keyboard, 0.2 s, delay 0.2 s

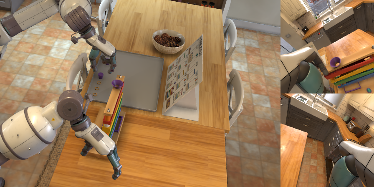R -11 1058 833, 0 100 0, 85 0 -52, 119, tips 21 -14 152, 30 130 154, 6 130 155. L -40 1022 1313, 0 100 -2, -100 0 2, 25, tips 22 -27 153, 22 -89 155, 9 -55 93. Base. Camera 1345, 8 65 75, 99 -12 0

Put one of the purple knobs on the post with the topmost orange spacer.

L> a3 f24 w39 q2
